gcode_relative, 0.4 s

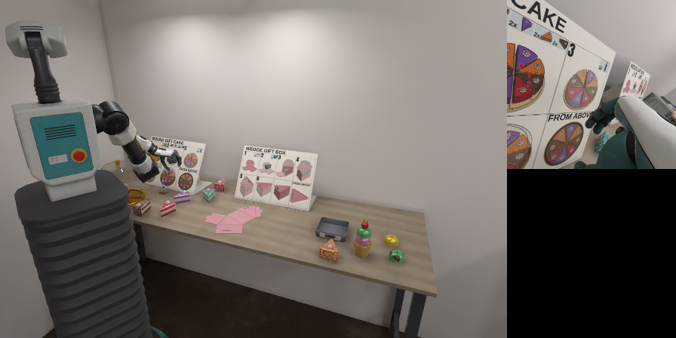R 393 -561 162, -11 -28 -95, -33 -89 30, 47, tips 15 16 124, 24 78 125, 6 77 125, -10 40 66, -21 39 60. Base. Camera -1202 119 789, 73 -58 -36, -62 -78 -1

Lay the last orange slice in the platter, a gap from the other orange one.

G91 G1 X-0.9 Y0.2 Z-0.5 A0.0 B0.0 C0.0 S46.5
M100 (base) -41.1 -52.7 -13.0
